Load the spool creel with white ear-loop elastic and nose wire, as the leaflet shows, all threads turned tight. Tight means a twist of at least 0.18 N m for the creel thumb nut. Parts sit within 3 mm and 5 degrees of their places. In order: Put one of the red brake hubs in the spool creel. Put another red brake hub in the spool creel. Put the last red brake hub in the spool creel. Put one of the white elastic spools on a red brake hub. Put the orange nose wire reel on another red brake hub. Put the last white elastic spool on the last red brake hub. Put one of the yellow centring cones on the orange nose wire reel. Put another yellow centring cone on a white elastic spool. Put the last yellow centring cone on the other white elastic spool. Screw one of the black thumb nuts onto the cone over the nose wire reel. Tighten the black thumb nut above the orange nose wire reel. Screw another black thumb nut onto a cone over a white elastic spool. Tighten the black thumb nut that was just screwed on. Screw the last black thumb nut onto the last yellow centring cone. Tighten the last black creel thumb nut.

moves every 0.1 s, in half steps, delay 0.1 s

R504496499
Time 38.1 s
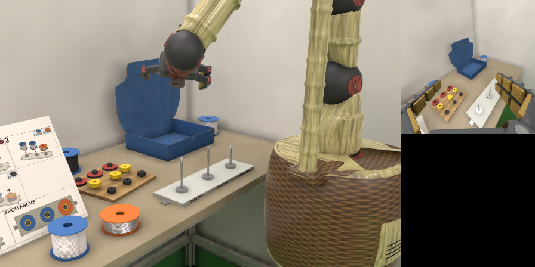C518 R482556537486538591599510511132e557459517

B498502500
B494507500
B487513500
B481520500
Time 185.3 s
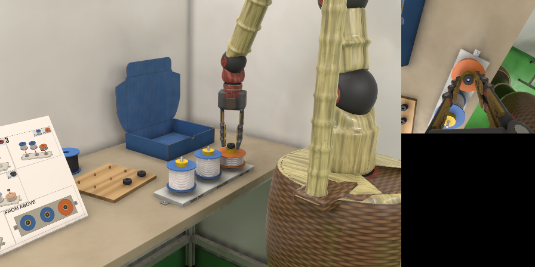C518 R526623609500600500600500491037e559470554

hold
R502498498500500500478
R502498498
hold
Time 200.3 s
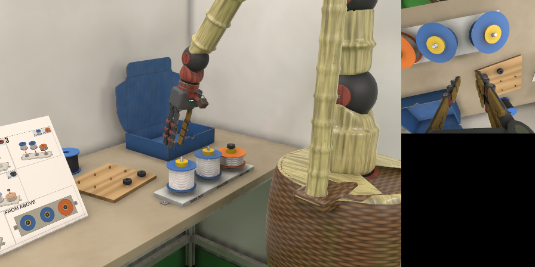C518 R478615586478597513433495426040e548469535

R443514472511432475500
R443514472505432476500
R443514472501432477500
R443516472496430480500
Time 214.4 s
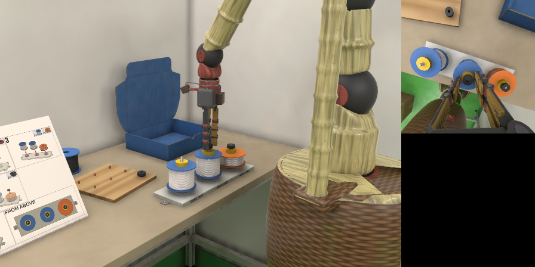C518 R506615583500600500521500598037e554464538

R502498500500382502500
R504496499500382502500
R504496499500380500500
R502496500500380500500
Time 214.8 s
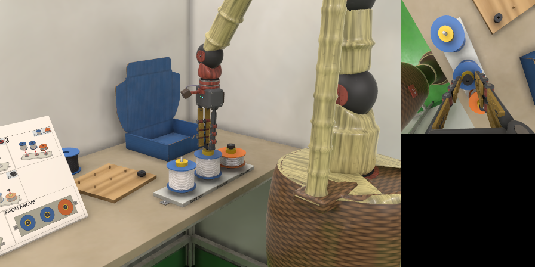C518 R506615583500600500442500581037e554464538

R502496500500382500500
R502498500500382500500
R504498499500382500500
R502496502500382502500
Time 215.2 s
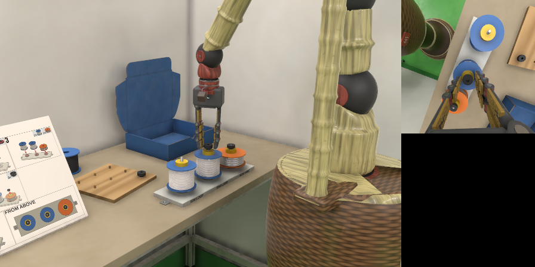C518 R506615583500600500401500511037e554464537

R502496502500382502500
R502496500500382500500
R504498499500380500500
R502496500500380500500
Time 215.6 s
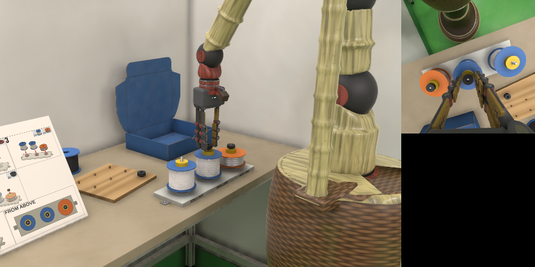C518 R506615583500600500425500434037e554464537

R502496500500382500500
R502496500500382500500
R502498500500382500500
R504498501500382502500
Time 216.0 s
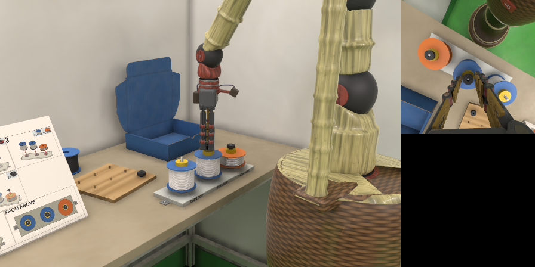C518 R506615583500600500499500400037e554464537

R502498502500382502500
R504496499500380500500
R502496500500380500500
R502496500500382500500
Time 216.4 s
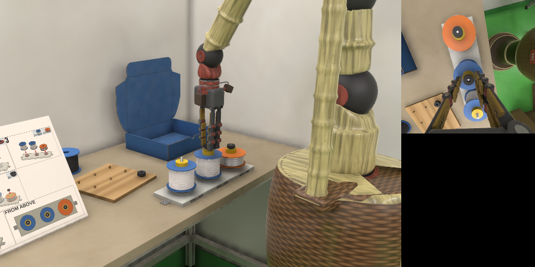C518 R506615583500600500574500433037e554464537

R502498500500382502500
R504498499500382502500
R504496499500388500500
R504496499500428500500
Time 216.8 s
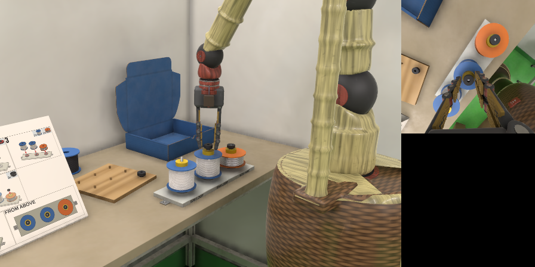C518 R506615583500600500600500509037e554464537

R502496500500470500500
hold
R502498500500500500478
R502498500
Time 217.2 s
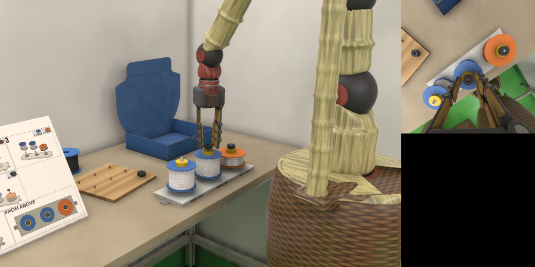C518 R506615583500600500595500531037e554464537

hold
hold
hold
hold
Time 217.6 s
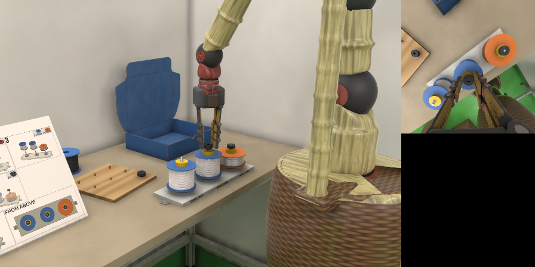C518 R506615583500600500595500531027e554464537

hold
hold
hold
hold
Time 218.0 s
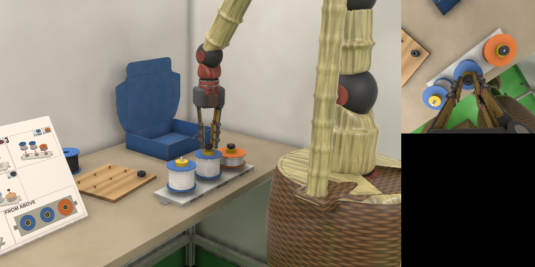C518 R506615583500600500595500531026e554464537

R502496500500548500500
R502496500500594500500
R502496500500618500500
R502496500500618500500
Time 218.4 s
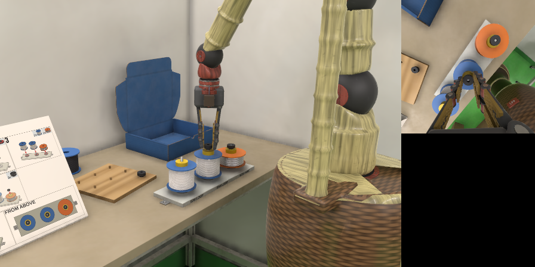C518 R506615583500600500600500490026e554464537

R502496500500620500500
R502496500500620500500
R500496500500620500500
R500496500500620500500
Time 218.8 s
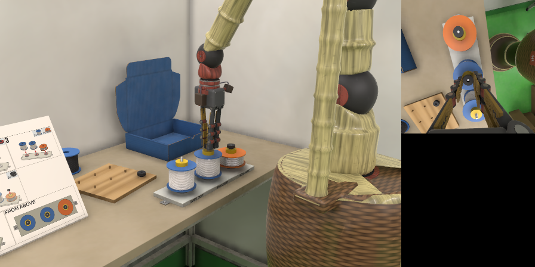C518 R506615583500600500560500420026e554464537

R500496500500620500500
R500496500500620500500
R500496500500620500500
R500496500500620500500
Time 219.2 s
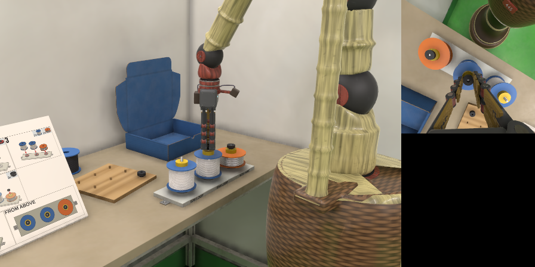C518 R506615583501600500480500402026e554464537

R500496500500620502500
R500496502500620502500
R500496502500620500500
R500496502500620500500
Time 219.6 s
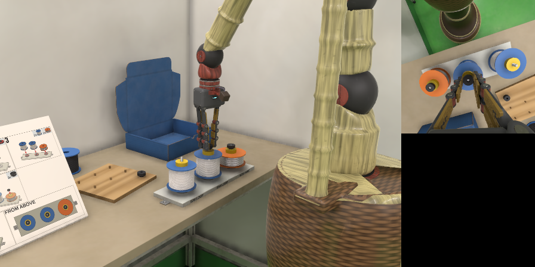C518 R506615583500600500414500449026e554464537

R500498502502620500500
R500498502502620500500
R500498502502620500500
R500498502502620500500
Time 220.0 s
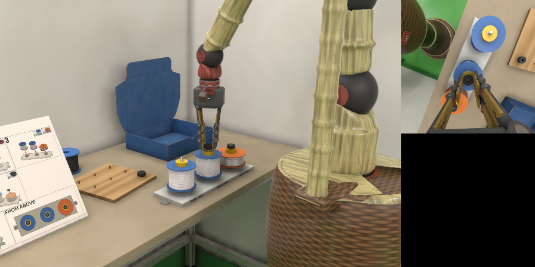C518 R506615583500600500404500530026e554464538

R500498502502620500500
R501498504500620500500
R503498503500620500500
R502498502500620500500
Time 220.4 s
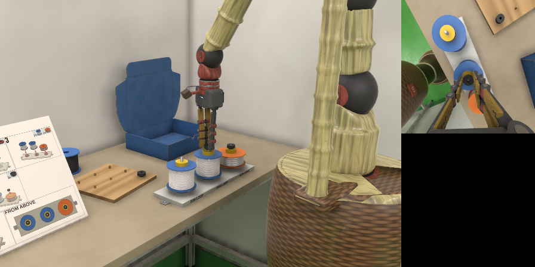C518 R506615583500600500458500591026e554464538

R502498502500620500500
R502498502500612500511
R502496502500574500500
hold
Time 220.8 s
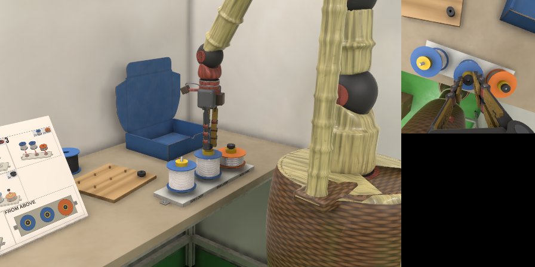C518 R506615583500600500535500594026e554464538

R502496502500506500500
hold
hold
hold
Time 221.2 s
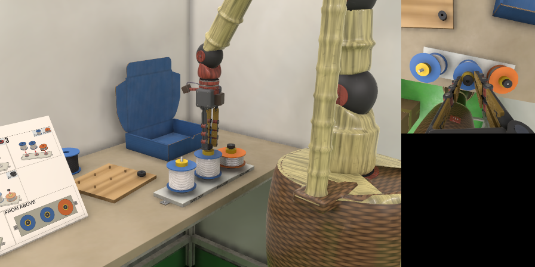C518 R506615583500600500541500591037e554464538

hold
R504498499500492500500
R504498499500454500500
R504498499500410500500
R502496500500386500500
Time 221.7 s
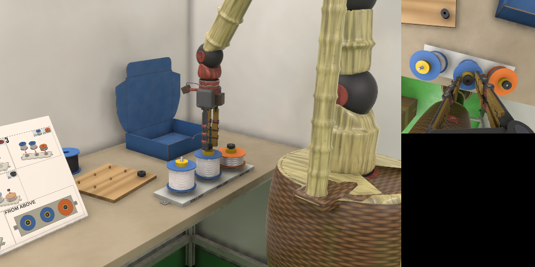C518 R506615583500600500530500596037e554464538

R502496500500382500500
R502496500500382502500
R504498499500382502500
R504498499500382500500
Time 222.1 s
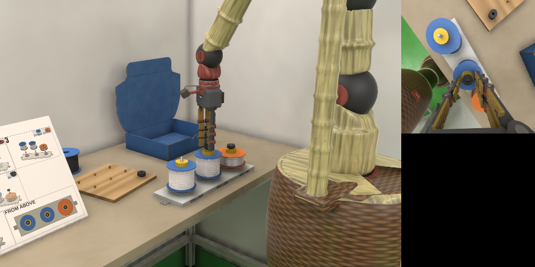C518 R506615583500600500451500587037e554464537

R504498499500380500500
R502496500498380500500
R502496500498382500500
R502496502500382500500e492500508
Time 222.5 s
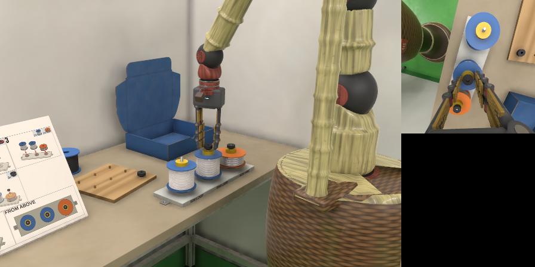C518 R506615583500600500402500521037e554464537

R502498502500382502500
R502498500500382502500
R504498499500382500500
R504496499500380500500
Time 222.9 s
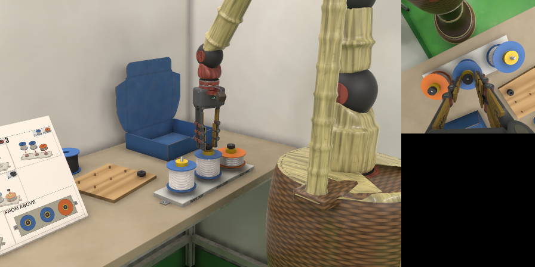C518 R506615583500600500418500442037e554464538

R502496500500380500500
R502498500500382502500
R502496500500382502500
R504496499500382502500
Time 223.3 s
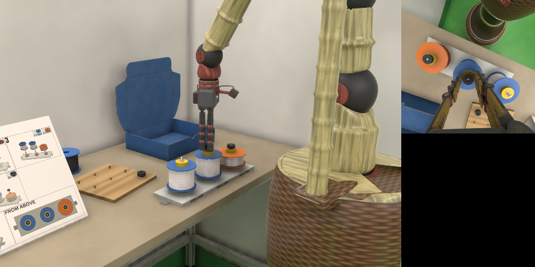C518 R506615583500600500489500401037e554464538

R504496499500380500500
R504498499500382500500
R502498502500382500500
R502498502500382502500
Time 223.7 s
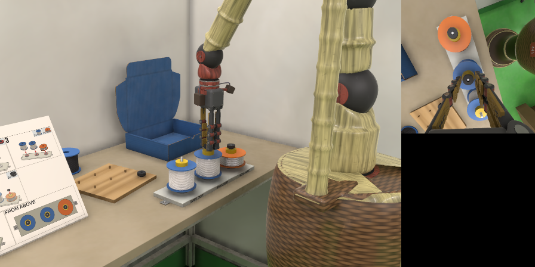C518 R506615583500600500566500425037e554464538

R502496500500380502500
R502496500500382502500
R504496499500390500500
R504498499500428500500
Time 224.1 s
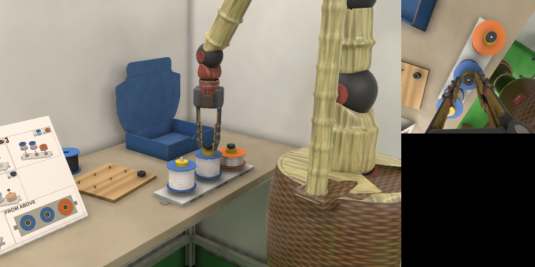C518 R506615583500600500600500499037e554464538

R502496500500470500500
R502496500
R502496500500500500478
hold
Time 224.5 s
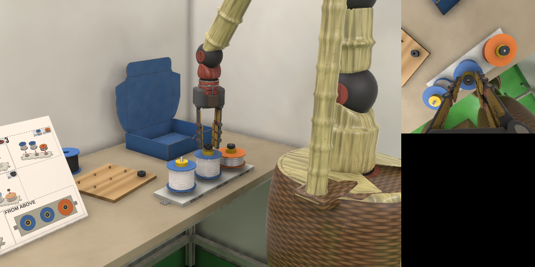C518 R506615583500600500595500531037e554464538

hold
hold
hold
hold
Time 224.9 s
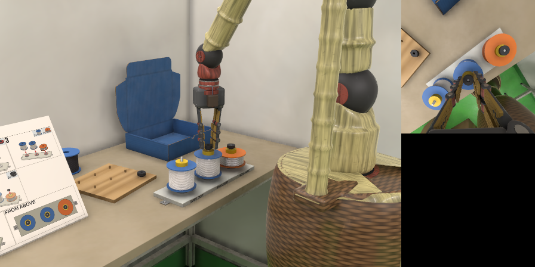C518 R506615583500600500595500531027e554464538

hold
hold
hold
hold
R502498500500546502500
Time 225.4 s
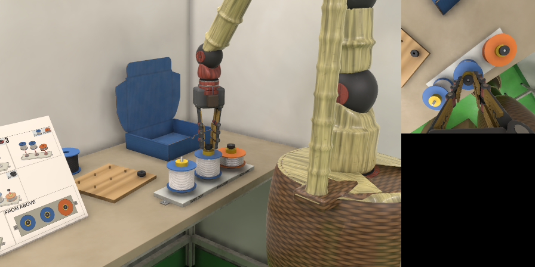C518 R506615583500600500595500531026e554464538

R502498500500594500500
R502498500500618500500
R502498500500618500500
R502498500500620500500
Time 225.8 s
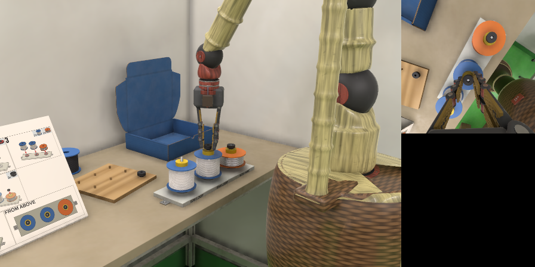C518 R506615583500600500598500480026e554464538

R502498500500620500500
R500498500500620500500
R500498500500618500500
R500498500500618500500
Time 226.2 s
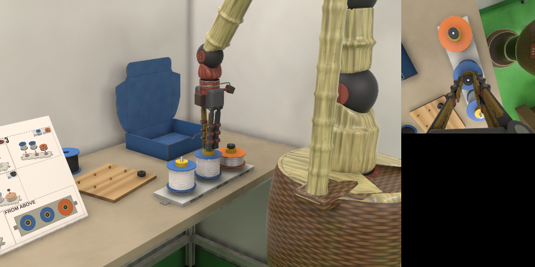C518 R506615583500600500551500414026e554464538

R500498500500620500500
R500498500500620500500
R500498500500620500500
R500498500500620500500
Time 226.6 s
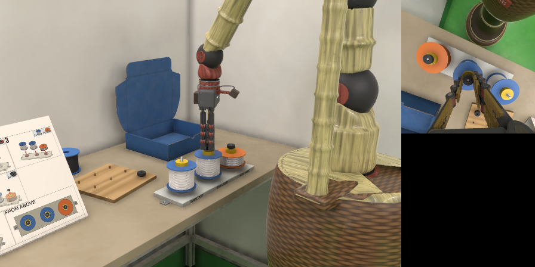C518 R506615583500600500470500405026e554464538

R500498502502620500500
R500498502502618500500
R500498502502618500500
R500498502502620500500
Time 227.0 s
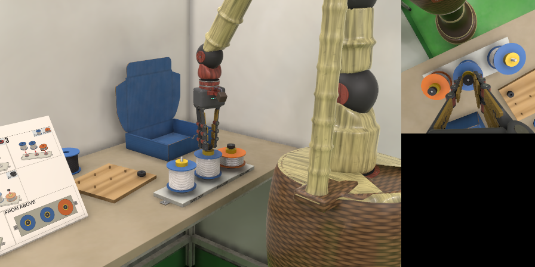C518 R506615583500600500409500458026e554464538

R500498502502620500500
R500498502502620500500
R500498502502618500500
R500498502500618500500
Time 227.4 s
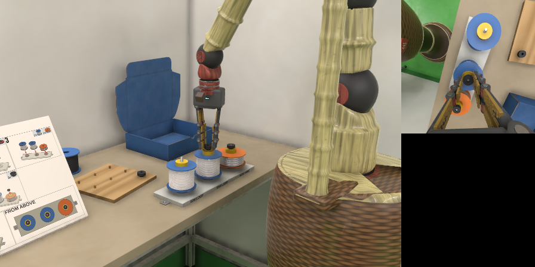C518 R506615583500600500408500540026e554464538

R500498502500620500500
R502498502500620500500
R502498502502618500500
R502498502500618500500
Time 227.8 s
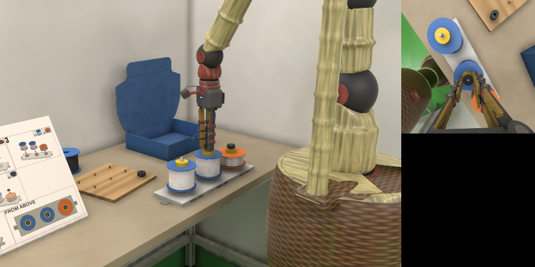C518 R506615583500600500468500595026e554464538

R502498502500612500511
R502498502500574500500
hold
hold
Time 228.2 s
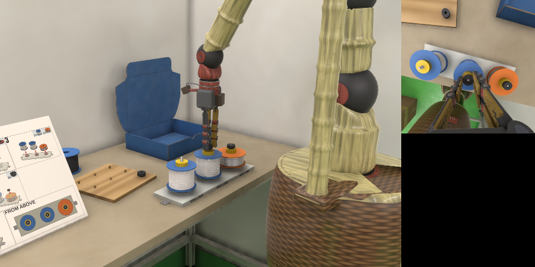C518 R506616583500600500539500592026e554464538

hold
hold
R504496499500492500500
R504496499500454500500
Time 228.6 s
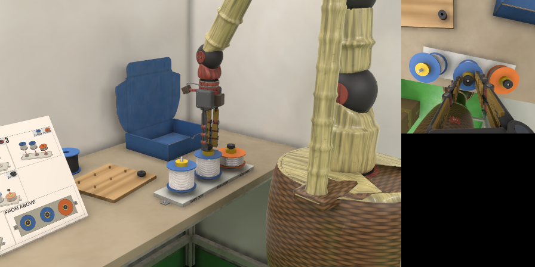C518 R506616583500600500540500591037e554464538

R504496499500412500500
R502498500500386500500
R502498500500382502500
R502498500500382502500
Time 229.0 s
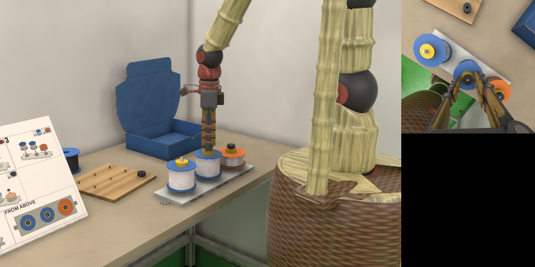C518 R506616583500600500490500600037e554464538

R504496499500382502500
R504496499500380500500
R504496499500380500500
R502498500500382500500
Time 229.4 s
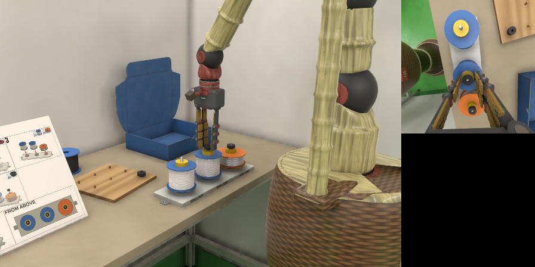C518 R506616583500600500420499560037e554464538

R502498500500382500500
R502498500500382500500
R504496499500380500500
R504496499500380500500
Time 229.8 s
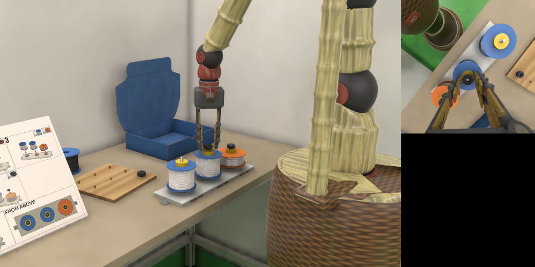C518 R506616583500600500402500480037e554464538

R504496501500382500500
R502498502500382500500
R502498500498382500500
R502498500498382502500
